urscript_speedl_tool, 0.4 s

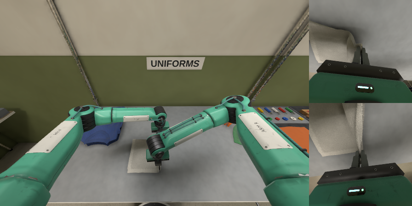R 24 628 235, 8 99 7, 100 -8 5, 5. L 41 635 396, 6 100 -7, 100 -6 5, 4. Base. Head 0 40. Camera 1535, 0 65 76, 100 0 0

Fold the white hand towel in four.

speedl(in_tool([0.000, 0.004, 0.002, 0.00, 0.00, 0.00]), a=5) # right
rq_move(244) # right
speedl(in_tool([0.000, 0.001, 0.000, 0.00, 0.00, 0.00]), a=5) # left
rq_move(255) # left
set_base([0.000, 0.000, 0.000])
set_head([0.00, 0.00])
